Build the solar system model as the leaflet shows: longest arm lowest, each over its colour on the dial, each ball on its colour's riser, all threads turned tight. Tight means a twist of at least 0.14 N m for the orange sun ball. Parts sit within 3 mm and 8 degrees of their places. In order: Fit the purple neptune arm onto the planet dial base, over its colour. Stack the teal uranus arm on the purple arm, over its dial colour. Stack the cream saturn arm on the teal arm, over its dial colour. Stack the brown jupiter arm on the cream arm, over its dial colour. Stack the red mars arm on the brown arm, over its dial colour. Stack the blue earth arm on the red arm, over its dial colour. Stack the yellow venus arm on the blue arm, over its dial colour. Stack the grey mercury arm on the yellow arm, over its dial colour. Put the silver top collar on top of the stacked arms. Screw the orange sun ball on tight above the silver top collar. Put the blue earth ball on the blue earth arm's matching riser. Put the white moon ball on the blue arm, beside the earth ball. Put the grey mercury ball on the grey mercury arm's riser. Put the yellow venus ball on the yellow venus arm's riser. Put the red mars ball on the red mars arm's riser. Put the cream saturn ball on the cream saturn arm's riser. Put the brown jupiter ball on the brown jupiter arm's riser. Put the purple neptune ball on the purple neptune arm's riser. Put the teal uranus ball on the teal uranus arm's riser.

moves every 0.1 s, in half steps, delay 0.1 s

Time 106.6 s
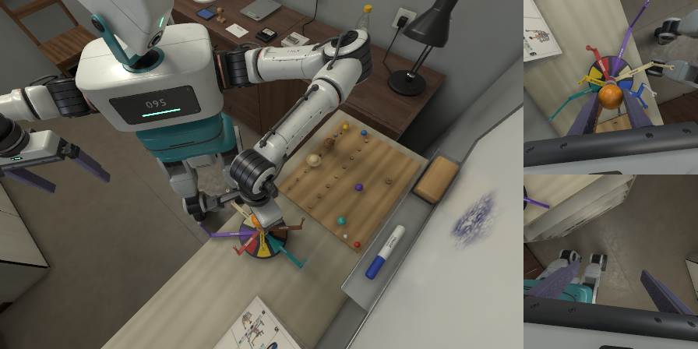C562 R376631315500600500402500480128e305586326 L491656299500600500447500585048e538579356

L500500500500600500500e505514497
L500500500500608500500
L498500501500608500500
L499500503500610500500e504512498
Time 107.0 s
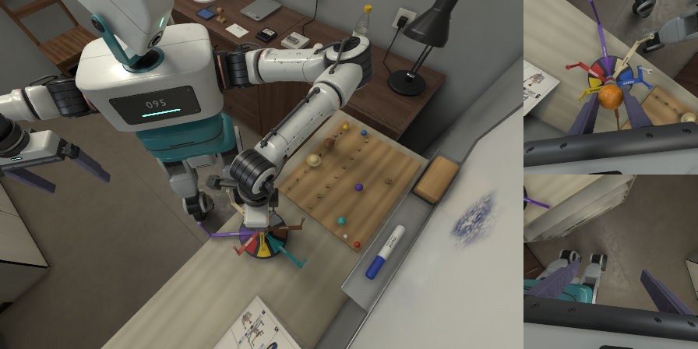C562 R376631315500600500402500480128e305586326 L491656298500600500500500600048e540582356

L499500503500610500500
L499500503502608499500
L499500503502608499500e504514495
L500500504500610500500
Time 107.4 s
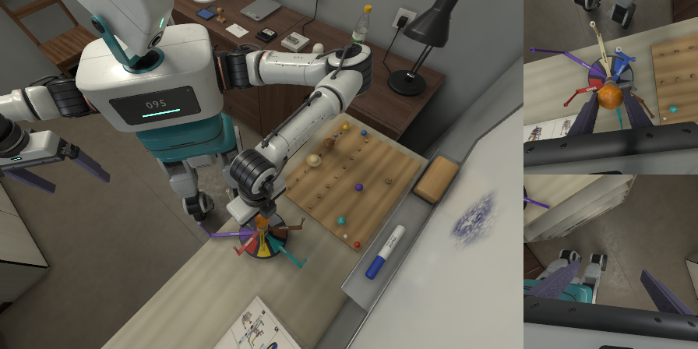C562 R376631315500600500402500480128e305586326 L491656298500600499581500559048e541586355

L500500504502610499500e504512498
L502500504502608499500
L502500504502608499500e501508497
L502500504502610499500
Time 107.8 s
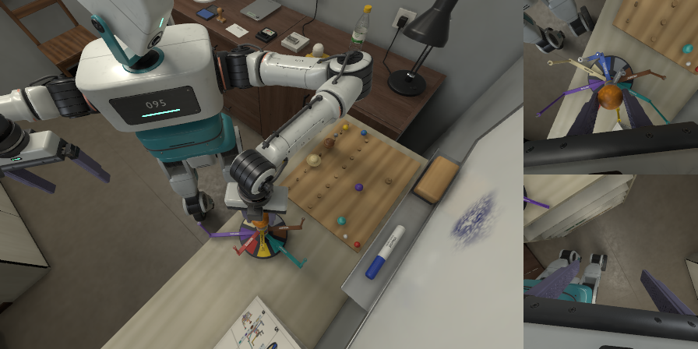C562 R376631315500600500402500480128e305586326 L491656298500600499600500490048e541589355

L503500505502610499500
L505500504500608500500e502508499
L504500503500608500500
L504500503501608497500
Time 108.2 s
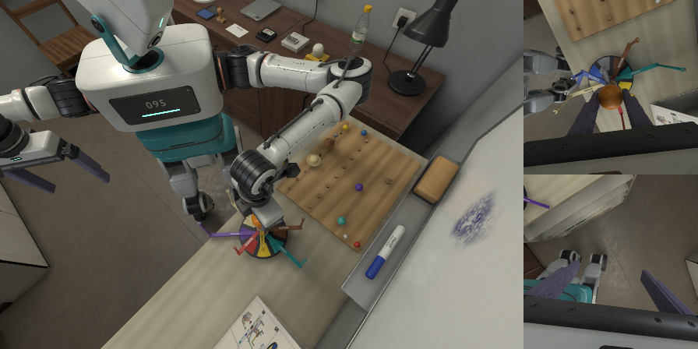C562 R376631315500600500402500480128e305586326 L491656298499600500559500419048e542591354

L505500502499608498500
L505500502499608498500e503508501
L505500502499608498500
L504500500499610498500
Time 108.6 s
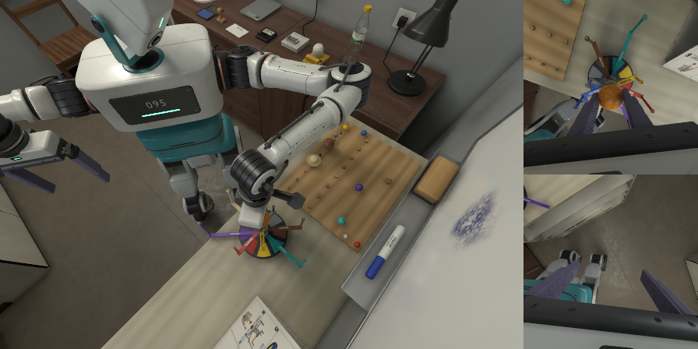C562 R376631315500600500402500480128e305586326 L491656298499600500470500405048e542593354

L504500500500610500500e502506499
L504500500500608500500
L504500500499608498500
L504500498499608498500e503508501
